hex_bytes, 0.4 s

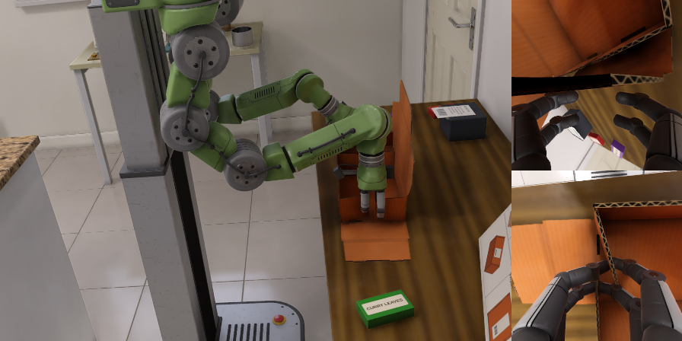R 205 821 1197, 0 100 1, 11 -1 99, 0, tips 18 12 136, 18 25 145, -18 6 138, -18 -7 139. L 244 774 1495, 66 75 -3, -62 57 54, 47, tips 18 32 131, 18 -32 131, -18 -32 131, -18 32 131. Base. Camera 849, -5 49 87, 99 11 0

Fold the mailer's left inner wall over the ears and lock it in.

8047FE7FE800800800FFF8008008008008008008008008008008008008FF6F978E9407079459DC800800800800800800800800800800800800800800800
